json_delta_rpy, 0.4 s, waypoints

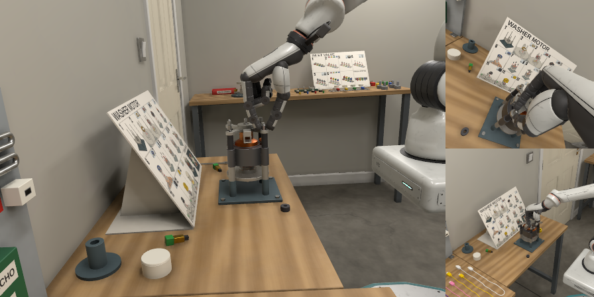R 512 39 994, 5 4 -100, 99 -13 4, 1, tips 16 50 176, 24 81 179, 10 64 90, -14 61 79, -32 60 72. Base. Camera 599 872 1165, 2 -96 -27, -100 0 -6

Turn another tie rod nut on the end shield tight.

{"arm": {"position": {"x": -0.3, "y": -0.5, "z": -0.4}, "rotation": {"roll": -0.1, "pitch": 0.1, "yaw": -0.1}, "grip": 0.05, "thumb": {"thumb_x": 4.4, "thumb_y": -4.5, "thumb_z": 1.0}, "index": {"index_x": -1.9, "index_y": 6.9, "index_z": -1.0}, "middle": {"middle_x": 0.1, "middle_y": -3.9, "middle_z": 10.1}, "ring": {"ring_x": 0.1, "ring_y": -3.1, "ring_z": 7.5}, "little": {"little_x": 1.0, "little_y": -3.6, "little_z": 9.7}}, "base": {"forward": 0.1, "left": 0.1, "turn_left": 0.0}}
